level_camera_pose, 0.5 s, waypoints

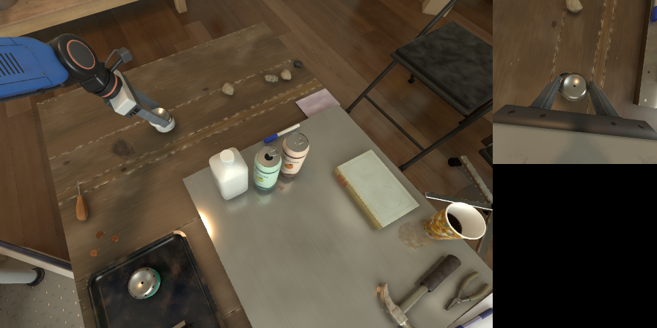R -272 594 463, 36 91 22, 53 -1 -85, 68. Camera 652, 0 90 44, 100 0 0
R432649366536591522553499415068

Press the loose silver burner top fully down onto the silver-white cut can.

R433653372531593519553500415061
